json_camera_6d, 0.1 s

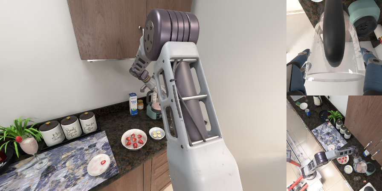R 121 -26 759, 63 53 57, -45 -35 82, 114, tips 19 -63 149, 18 67 148, -18 72 144, -18 -68 146. Base. Camera 611, 0 -92 -40
{"arm": {"position": [0.121, -0.026, 0.759], "rotation": [-0.636, 0.772, -0.016, -0.446, -0.351, 0.824], "gripper": 0.114, "thumb": [0.019, -0.063, 0.149], "index": [0.018, 0.067, 0.148], "middle": [-0.018, 0.072, 0.144], "ring": [-0.018, -0.068, 0.146]}, "base": [0.000, 0.000, 0.000]}

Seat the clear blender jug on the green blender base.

{"arm": {"position": [0.133, -0.043, 0.808], "rotation": [-0.590, 0.807, -0.009, -0.484, -0.345, 0.804], "gripper": 0.100, "thumb": [0.019, -0.018, 0.147], "index": [0.017, -0.008, 0.138], "middle": [-0.019, 0.034, 0.149], "ring": [-0.019, -0.024, 0.149]}, "base": [0.000, 0.000, 0.000]}
